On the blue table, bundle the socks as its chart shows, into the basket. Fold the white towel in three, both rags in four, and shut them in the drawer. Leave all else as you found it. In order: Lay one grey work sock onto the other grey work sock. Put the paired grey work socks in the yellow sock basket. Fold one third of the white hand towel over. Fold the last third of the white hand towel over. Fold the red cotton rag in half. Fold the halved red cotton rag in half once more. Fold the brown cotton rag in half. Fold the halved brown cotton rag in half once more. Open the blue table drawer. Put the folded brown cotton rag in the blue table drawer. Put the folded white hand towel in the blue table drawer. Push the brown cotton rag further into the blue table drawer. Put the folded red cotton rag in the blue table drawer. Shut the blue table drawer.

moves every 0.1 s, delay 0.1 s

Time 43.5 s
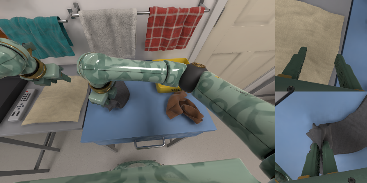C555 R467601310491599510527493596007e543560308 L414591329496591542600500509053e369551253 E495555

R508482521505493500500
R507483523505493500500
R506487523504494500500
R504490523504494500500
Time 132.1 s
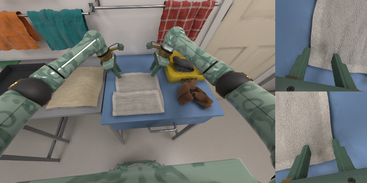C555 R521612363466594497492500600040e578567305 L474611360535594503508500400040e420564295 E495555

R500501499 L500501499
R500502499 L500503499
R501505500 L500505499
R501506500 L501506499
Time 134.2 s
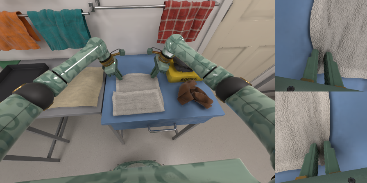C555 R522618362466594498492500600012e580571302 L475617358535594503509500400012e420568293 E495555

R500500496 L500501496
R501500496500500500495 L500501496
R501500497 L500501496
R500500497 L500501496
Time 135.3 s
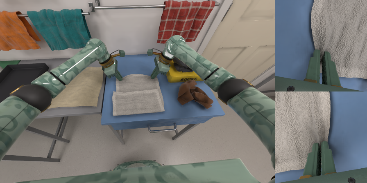C555 R522618359466594498492500600004e582572301 L475617356535594503509500400006e418568292 E495555

R501486496501500500500 L499487495502500501500
R501483494502500500500 L499483494502500500500
R501481492503500500500 L498481492502500500500
R501482491503500500500 L499482491502500500500
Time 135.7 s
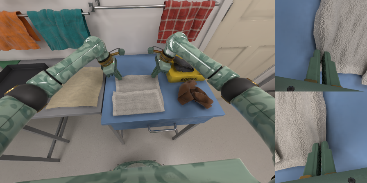C555 R523613358466594499492498600004e584570301 L475613354534594505508502400006e415567292 E495555

R502484490503500500500 L499484490503500500500
R502485488503499500500 L499485489504500500500
R502486487505499501500 L499486487505500501500
R501487485506500501500 L500487485506500501500
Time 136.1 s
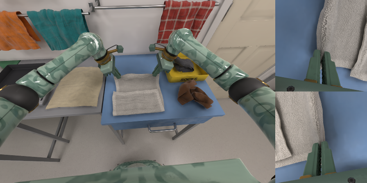C555 R523606354466594503492493599004e590569300 L474606350534594509508507401006e410566290 E495555

R502488483506500500500 L501487483506500501500
R502488482506500500500 L500488482506500501500
R502490481506500500500 L500490481506500501500
R502492481506500500500 L501492481506500501500
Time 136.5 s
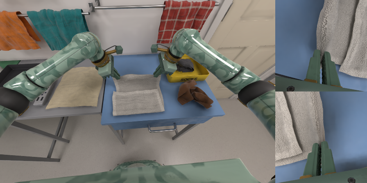C555 R523601347465593512492484598004e596569296 L475601343533593518509516402006e403566287 E495555

R502494481506500500500 L501494481506500501500
R502496481506500500500e511506488 L500497481506500501500
R501500481507500501500 L500500482506500501500
R501503482507500501500 L500502482507500501500
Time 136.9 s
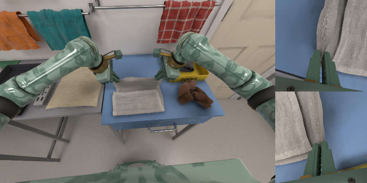C555 R524599339464591521492475596004e603571290 L475598335532591527508526404006e398567283 E495555

R502505482508500500500 L501505481507500501500
R502507482508500500500 L501507482507500501500
R502509482508500500500 L500510482507500501500
R502510483507500501500 L500510483508500501500
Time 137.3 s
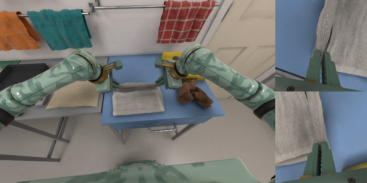C555 R524601332463588530492465594004e606573286 L476600328531588535508534406006e395570279 E495555

R501510484507500501500 L501510484508500501500
R501510485507500500500 L501511485507500501500
R501512486507500500500 L500512486507500501500
R501513487507500500500 L499513487506500501500
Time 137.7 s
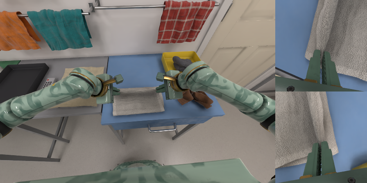C555 R524605325462584538493456590004e610577279 L476605321531584545508544411006e393575273 E495555

R501514489507500500500 L500514488506500501500
R501514491506500500500 L500514490505500501500
R501512493505500500500 L500512492504500501500
R501508495 L499509495503500501500
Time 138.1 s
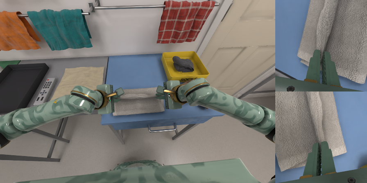C555 R525611321462580546492448585004e612581271 L476610316530580551507552415006e392580268 E495555

R500504497502501500500 L499505497502500500500
hold
hold
R501500500
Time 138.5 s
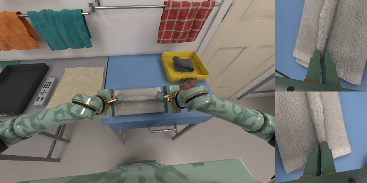C555 R525613319462579548493446584004e612583269 L476613315530579554507555416006e391582265 E495555

hold
R501499497498500500500 L500499497498500500500
R501499493496500500515 L500499493496500500513
R502499492493500499500 L500499492493500500500
R501498492490500499522 L501498491490500499508
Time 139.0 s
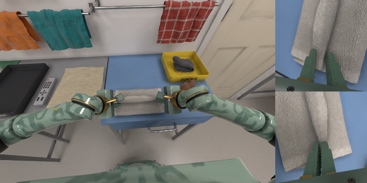C555 R525613317462581545493449586004e613582269 L476613313530580551507551415019e391581265 E495555

R500498492487500499500 L502498492487500499500
R500499491485500499527 L501498492485500499504
R501499489485499498500 L501498490484500499500
R501499487485499498500 L501499487485500498500
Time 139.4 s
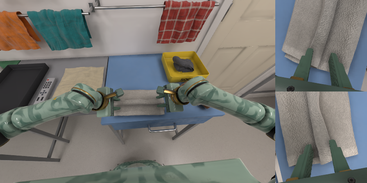C555 R525613314463588529493466594031e612580273 L477612310531588535508534406030e392578269 E495555

R501498485487500499500 L502499484487500499500
R501498483489500499504 L501499483489500499505
R502497484491500499500 L502496484491500499500
R501494486492500500500 L501494486492500499500
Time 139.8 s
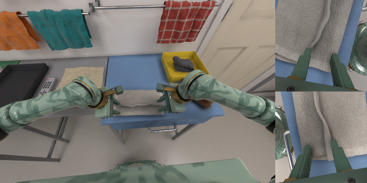C555 R526612308465593513492483598035e612576277 L477612303533593519509517402035e392575272 E495555

R501491488493500500500 L501490488493500500500
R501488490495500499506 L501488490495500500505
R501486493496500499500 L501487494496500499500
R501486497497500500500 L499487497497501499500
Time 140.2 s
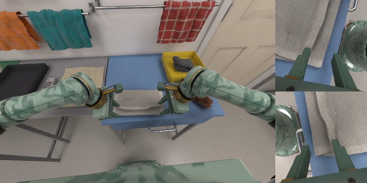C555 R526608303466594505492492599041e612573279 L478608299533594511509508401040e391572274 E495555

R502487499497500500500 L497486499497501500500
R504488499497499500500 L497487499497500500500
R505487500 L496487499
R506487501498500500500 L494487499498500500500e496493500
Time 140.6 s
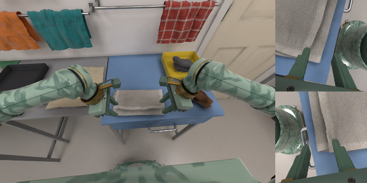C555 R528602303466594501491496600041e614568282 L476602298534594506508504400040e390567276 E495555

R507487501498500500500e503493501 L493487500498500500500
R507488501498500500500 L493488501497500500500
R506491502498500500500 L494490500
R504493502 L495492500
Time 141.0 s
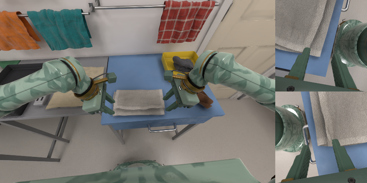C555 R530597303466594498492499600041e615566282 L474597299534594503508501400040e388564276 E495555

R502496500499500499500 L497496500
L499498500
hold
hold
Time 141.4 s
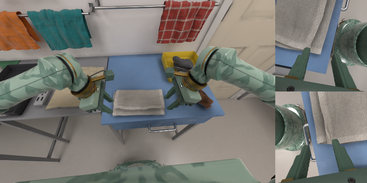C555 R531596304466594497492500600041e615564283 L473596299534594503508500400040e387563276 E495555

B500499500
B502492500
B506479499
B510464499
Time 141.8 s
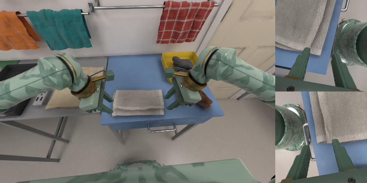C555 R531596304467594497492500600041e615564283 L473596299534594503508501400040e387563276 E495555

R504500501500500501500 L503500501499500500500 B513452499
B515445499
B516443499
B515447499
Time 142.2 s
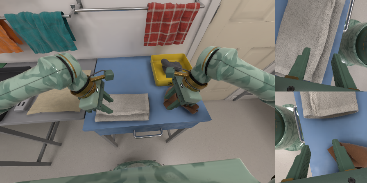C555 R531596304466594497492500600041e612564282 L472596299534594503508500400040e384563275 E495555

B512456499
B509469499
B505484499
hold
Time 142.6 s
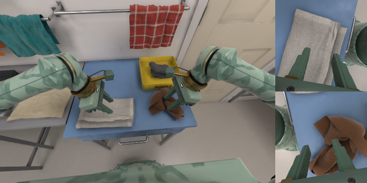C555 R531596304466594497492500600041e614564282 L472596299534594503508500400040e385563275 E495555

hold
hold
hold
R504496505500502502510 L501497507501498498510
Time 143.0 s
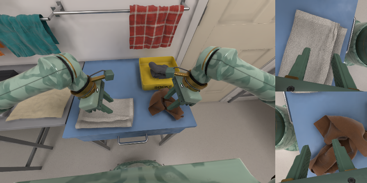C555 R531596304466594497492500600041e615564283 L472596299534594503508500400040e387563276 E495555

R506491511501503505500 L501495514501496495500
R509487518501505508500 L502492522502495493500
R512484524501507510500 L503490528503493491500
R514482528501508511500 L504489532503492489500
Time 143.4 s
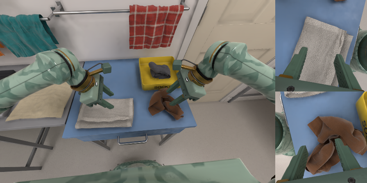C555 R534592309458591500497499600051e619563280 L473593306541591507514501401050e387563275 E495555

R514481530501508512500 L504489534504491489500
R513483531501508512500 L505489535504491488500
R513484532502509512500 L505489536504491488500
R511486533502509512500 L505490536504491488500
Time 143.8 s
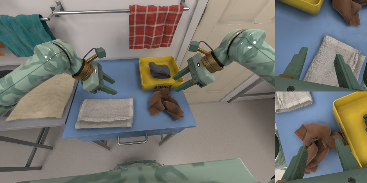C555 R540585322444583507509498600051e623560274 L475589320554583517527502404050e387566274 E495555

R511487534502509513500 L505490536504491488500e510514500
R509489535501509513500 L505491536504491488500
R509491535501509512500 L505492535504491488500
R507494535502509511500 L505492535504490489500
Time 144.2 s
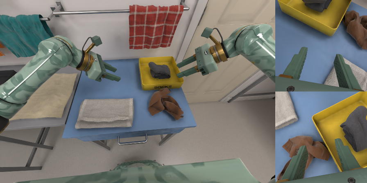C555 R544580337431571516522499597051e624562273 L477585336564571528539501408050e391571275 E495555

R506495535503509511500 L505493535505491489500
R506497536504508511500e488517506 L506493535506491490500
R506498537505508510500 L506494535506491491500
R505498538505508509500 L506494534506492492500
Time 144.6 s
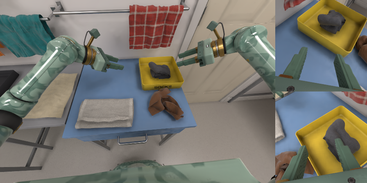C555 R547578352424558527534500594051e620567274 L479582350570559541551500414050e397576276 E495555

R504498539504509509500 L507494534507492492500
R503499539504509509500 L507495534507492492500
R503500539505509509500 L507495533506491492500
R502500538505508508500 L507495531506492492500
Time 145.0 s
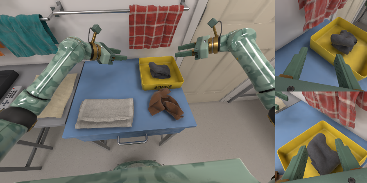C555 R549578368421546540545500589051e613572279 L482580365570547553560501420050e405579279 E495555

R501501535504507508500 L507496528506493493500
R501500528503506506500 L505497523505494494500
R500500520503505504500 L504498516503495496500
R499500511502503502500 L503498508502497497500
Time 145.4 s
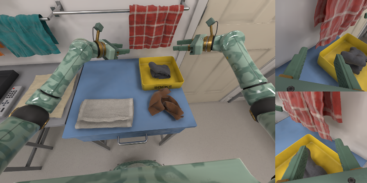C555 R550579382421536549553500585051e605576285 L484579376569536563567500426050e412581281 E495555

L501498502501499499500
hold
hold
R500499499
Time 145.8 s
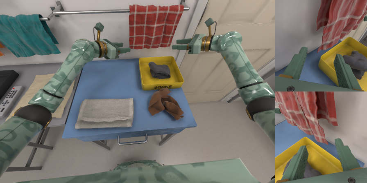C555 R549579384421534551554500584051e603576286 L485579378568534564568500427050e414582282 E495555

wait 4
R497499500 L503500501
R494501502 L506501504
R490503505 L510503506
R488504507 L512504507
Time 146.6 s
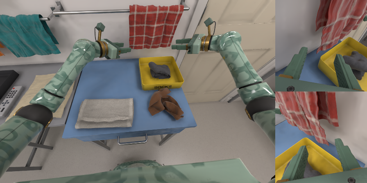C555 R548580384421534551554500584051e601577287 L487579379568534564568500427050e416582283 E495555

R486504507 L513504508
R485505507 L514504508
R486505507 L514504508
R487504507 L513504508
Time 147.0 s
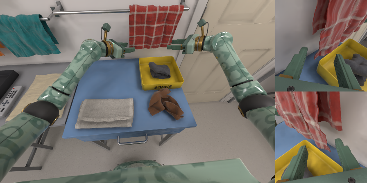C555 R542582388421534551554500584051e597577290 L492581382569534564568500427050e422581286 E495555

R489503505 L510503506
R492502503 L507502504
R496501502
hold
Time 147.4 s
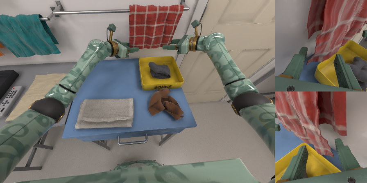C555 R538583390421534551554500584051e594577292 L496583385568534564568500427050e425580287 E495555

R500499499
hold
hold
R500499500500500500460 L500499499500500500460
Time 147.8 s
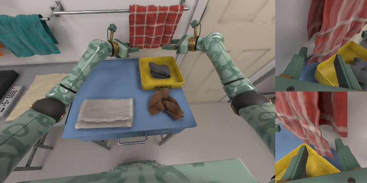C555 R538583390421534551554500584051e594577292 L496583385568534564568500427050e425580287 E495555

R500499500500500500460 L500499499500500500460
R500499499500500500464 L500500499500500500460
L500500500500500500494
L500499500500500500495
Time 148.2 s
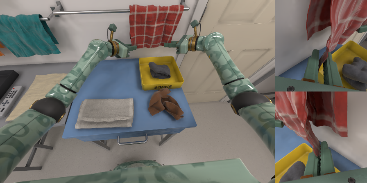C555 R538583390421535551554500584002e594577292 L496583385568534564568500427002e425580287 E495555

hold
L500499499
hold
hold
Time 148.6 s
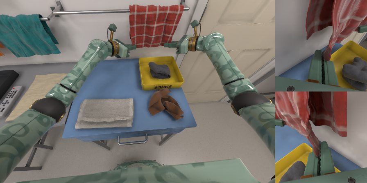C555 R538583390421535551554500584002e594577292 L496583385568534564568500427002e425580287 E495555

hold
hold
hold
hold
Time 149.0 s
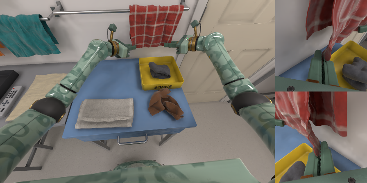C555 R538583390421535551554500584002e594577292 L496583385568534564568500427002e425580287 E495555

R500497496497501502500 L501497496498499498500
R500494491494502504500 L501495492495498495500
R501492486491503506500 L501492488492497492500
R501490482489504508500 L502490485490496491500e499508493
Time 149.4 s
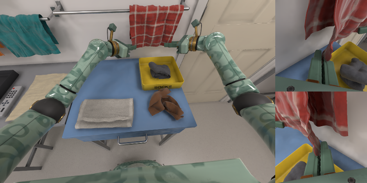C555 R538582388421535551556507583002e597578290 L497582383569534564570493429002e424581286 E495555

R501487480487504509500 L502488482489495489500
R501486479486505509500 L503487480488494488500
R500485478485505509500 L502485480487494488500
R500484478485505510500 L502485480487495488500
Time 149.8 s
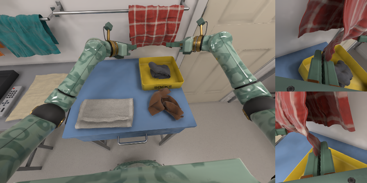C555 R538578381421534550560526576002e602577286 L497577377569534564572474436002e424584284 E495555

R500484478485504510500 L502484480487495488500
R499484478485504510500 L502484480487495488500
R499483478485505510500 L501482480488495487500
R500482478486505510500 L501482479488495487500
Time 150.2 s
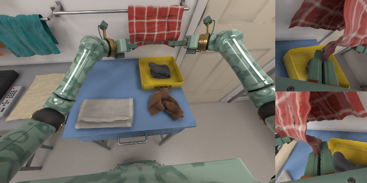C555 R538571372420534549560549563002e610574282 L498571368570534563570451449002e424587281 E495555

R500481478486504510500 L501482478487495488500
R499481478485504510500 L501481478487495488500
R498481479485505510500 L500480478487495487500
R499480478485505510500 L499479479487495487500
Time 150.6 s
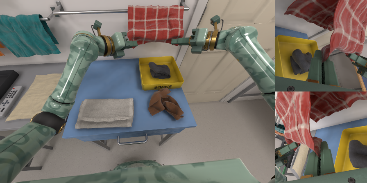C555 R538563362419533548554572544002e618568276 L498563358571533562562429467002e423589279 E495555

R499479478485504510500 L499479479488495487500
R499478478485504510500 L500479478488496488500
R498478478485504510500 L499478478487496488500
R498477477485503510500 L498476477486497488500
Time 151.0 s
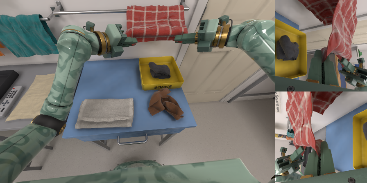C555 R538555354418532547547584526002e623563273 L498555351572531562551416483002e423589279 E495555

R498476476485503509500 L498476476486497488500
R498475476485503509500 L498475476486497488500
R497475476484502509500 L497474476486497487500
R497474476484502510500 L496474476486497488500e497491507
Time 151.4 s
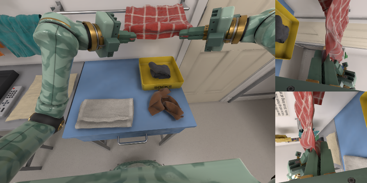C555 R537544343416530544534594501002e628553269 L497544340575530559534406505002e422585282 E495555

R497474477485503510500 L495474477487497488500
R497474478485503509500 L495474478486498488500
R496475479484502509500 L494475479486498488500
R495476481484502509500 L493475481486497488500
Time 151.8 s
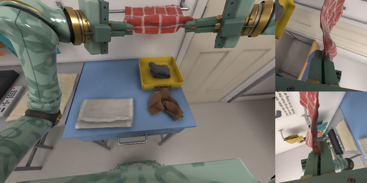C555 R535535335414529542522596481002e631548267 L495535331578529556519404523002e420582285 E495555

R495476482484502508500 L493476482485497489500
R495476482484502508500 L493476482485498490500
R494477483483502508500 L491476483485498489500e488480508
R493478485484502507500 L490477485486498489500e486481506
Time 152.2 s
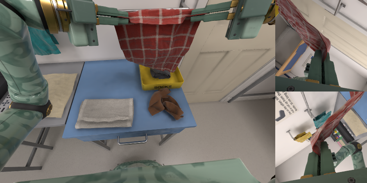C555 R533525327412527538510590458002e632543266 L493525324580528553503410543002e415573289 E495555

R494482488487501506500 L492482488488499492500e477477502
R495487491490501504500 L497485489492500495500e458463496
R496489493492501504500 L500488489494500496500e429434481
R496489493493501503500 L498489491494500496500e417411463
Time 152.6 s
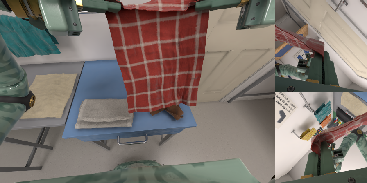C555 R530518322410527534502581441002e631540268 L490517318582527550492419558002e405562289 E495555

R495489493493501503500 L493489494493500495500e431407451
R496491495494501503500 L489489498494499494500e458430455
R499496498 L491493501e480466473
L496498502499499498500
